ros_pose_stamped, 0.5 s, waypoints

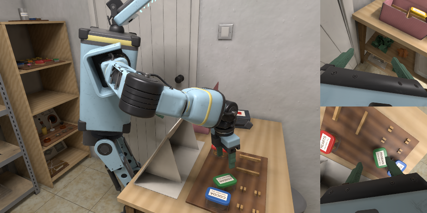R 397 -477 934, 15 2 -99, 14 -99 0, 66. L 280 231 817, 79 -21 -57, -26 -97 0, 110. Base. Camera 66 -1059 1418, 14 91 -39, 99 -16 -3
right_pose: {position: {x: 0.3966, y: -0.4771, z: 0.9343}, orientation: {x: -0.995, y: -0.069, z: -0.075, w: 0.004}}
right_gripper: {position: 0.0663}
left_pose: {position: {x: 0.2800, y: 0.2309, z: 0.8174}, orientation: {x: 0.880, y: -0.115, z: 0.457, w: 0.059}}
left_gripper: {position: 0.1100}
base: {forward: 0.0000, left: 0.0000, turn_left: 0.000}

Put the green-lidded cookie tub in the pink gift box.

right_pose: {position: {x: 0.3893, y: -0.5020, z: 0.9165}, orientation: {x: -0.994, y: -0.078, z: -0.075, w: 0.005}}
left_pose: {position: {x: 0.2801, y: 0.2309, z: 0.8173}, orientation: {x: 0.879, y: -0.116, z: 0.458, w: 0.058}}
base: {forward: 0.0001, left: 0.0000, turn_left: 0.000}
